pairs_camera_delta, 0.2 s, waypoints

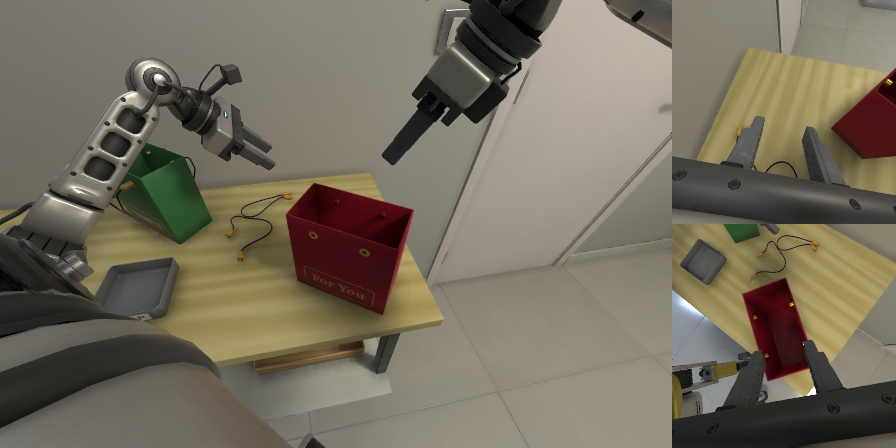R 85 -102 337, -42 48 77, 51 -57 64, 45. L -144 -143 541, 61 31 72, 26 79 -56, 45. Base. Head 33 44. Camera 474, 0 -73 -69

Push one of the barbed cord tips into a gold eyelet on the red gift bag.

R: position x=-22 y=+4 z=+46 rotation rx=-0.5 ry=-0.9 rz=-5.6 | L: position x=-5 y=+6 z=+52 rotation rx=-4.5 ry=-3.8 rz=+2.6 | base forward=+0 left=+0 turn_left=+0.0 | head pan=-0.1 tilt=-0.1
